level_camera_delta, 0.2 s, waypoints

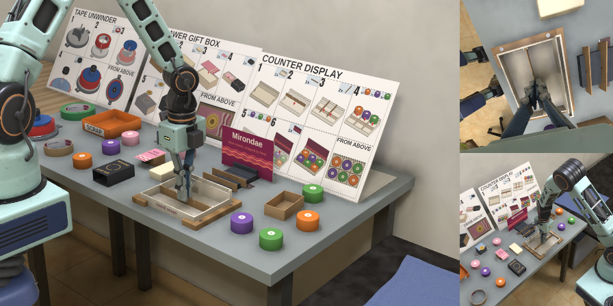R -104 707 1394, 1 100 0, 66 -1 75, 1. Base. Camera 739, 0 40 92, 100 0 0

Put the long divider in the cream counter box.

R500503500500500500515 B500500500
